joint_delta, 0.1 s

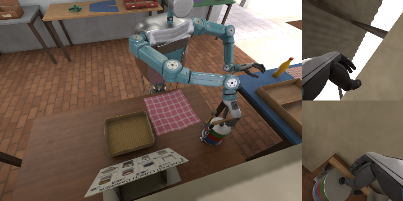R joints 93 -3 -83 44 49 -76 66, 677 -32 1023, 0 0 -100, 96 -28 0, 21, tips 15 28 125, 21 63 126, 4 64 125. L joints 68 72 -109 92 112 81 -26, 552 484 1026, 96 20 -17, -16 -7 -98, 34, tips 15 -22 124, 22 -71 125, 4 -71 125. Torso joints 325. Base. Camera 768 -587 1664, -52 34 -79, 53 85 1

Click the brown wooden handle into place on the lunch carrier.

R522499514499508480486513t500494499i500508499m500507500 L500500500500500500500499t500500500i500500500m500500500 B500500500
